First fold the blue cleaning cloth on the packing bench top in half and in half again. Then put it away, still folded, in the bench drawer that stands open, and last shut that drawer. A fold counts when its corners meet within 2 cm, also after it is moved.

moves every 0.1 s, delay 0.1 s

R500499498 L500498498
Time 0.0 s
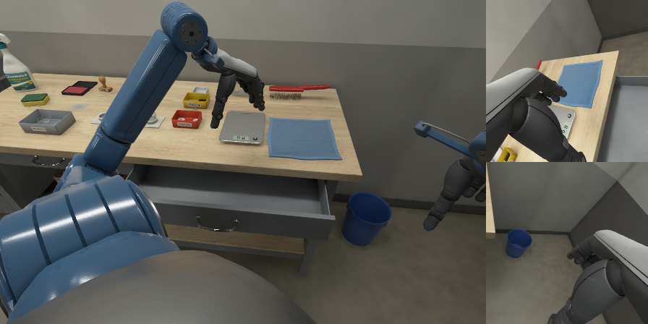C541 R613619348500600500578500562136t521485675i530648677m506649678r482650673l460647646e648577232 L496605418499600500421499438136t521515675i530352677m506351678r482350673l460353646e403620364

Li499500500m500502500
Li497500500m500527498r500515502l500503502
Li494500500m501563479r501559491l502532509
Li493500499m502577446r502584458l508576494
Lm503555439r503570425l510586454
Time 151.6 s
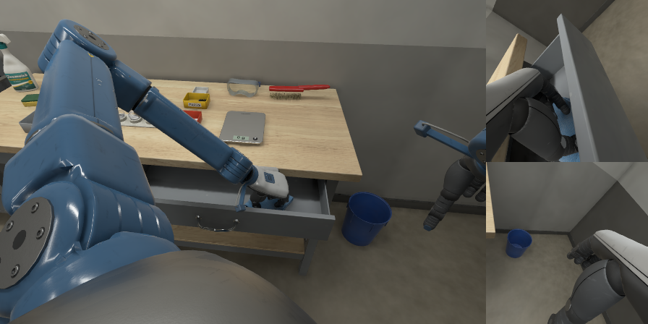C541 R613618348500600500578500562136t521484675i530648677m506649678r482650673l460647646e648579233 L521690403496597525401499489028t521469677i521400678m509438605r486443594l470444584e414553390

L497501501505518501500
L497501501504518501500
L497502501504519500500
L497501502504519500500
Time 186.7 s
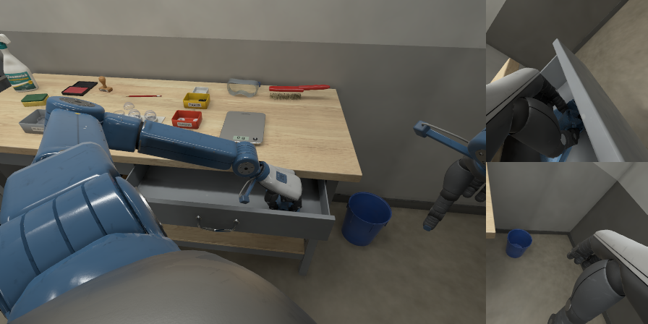C541 R613619348500600500578500562136t521484675i530648677m506649678r482650673l460647646e648578232 L535691398506599515401505510010t522456675i523410676m509438594r486442584l470442576e402588379

Lt500501501i500498501m500499500r500498500
Lt500508501i499491501m500500503r500500503l501501502
Lt500518501i499481501m500500506r500501506l502504505
Lt500522500i499478501m500503508r500504506l500502505
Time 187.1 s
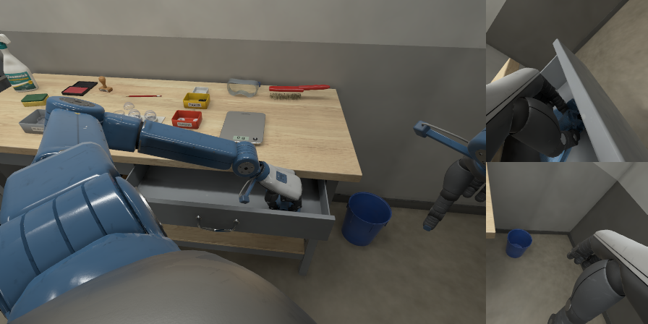C541 R613619348500600500578500562136t521484675i530648677m506649678r482650673l460647646e648578232 L535691398507599515401505510019t522462677i522405677m509438594r486441584l470442576e402588379

Lt500517500i500481500m500503507r500503505l500501504
Li501487500m500500508r500502504l500501503
L500499498500500501500i501492500m500498505r500500503l500500502
Ll501500503
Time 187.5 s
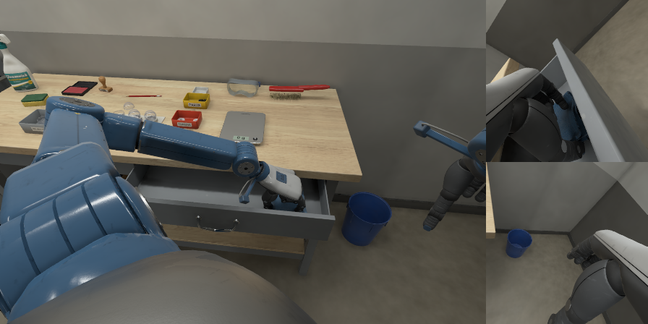C541 R613619348500600500578500562136t521484675i530648677m506649678r482650673l460647646e648578232 L535691398507599515401505510048t521482677i521384678m509440603r486445590l470445581e402588379

Lr500499502
Li500499500r500499502l501500502
Lt500501500i500497500
Lt500495500i500504500m500500499r500499500
Lt500490499i500510500m500500496r500499497l500499497
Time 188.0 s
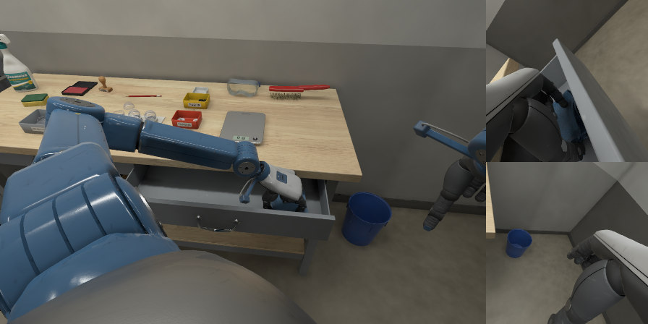C541 R613619348500600500578500562136t521484675i530648677m506649678r482650673l460647646e648578232 L535691398506599515401504510052t521483677i522380678m509438606r486443594l470445584e402588379

Lt501484498i501517499m500501495r500500496l501500496
Lt501486498i501515499r500500497l501500497
Lt500497500i500505500m500501500r499500500l501500500
Lt499511501i499493501m500499503r500500503l500500503
